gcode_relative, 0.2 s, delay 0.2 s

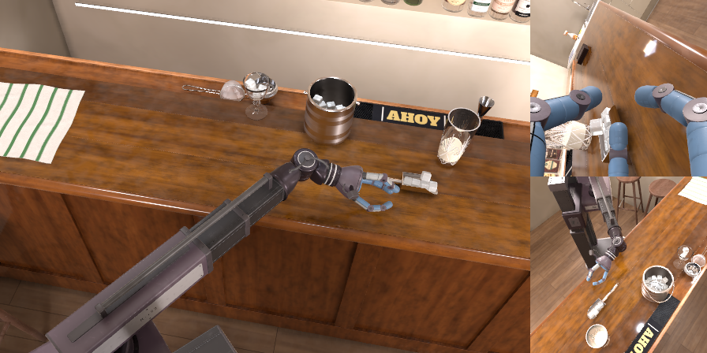R -6 -809 1161, -70 -67 -25, 16 19 -97, 35, tips 0 -25 146, 22 12 146, -22 12 146. Camera -516 -37 2383, 49 -35 -80, -57 -82 1

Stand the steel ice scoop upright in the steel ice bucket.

G91 G1 X11.9 Y-26.9 Z-3.4 A0.2 B-1.0 C0.3 S35.2
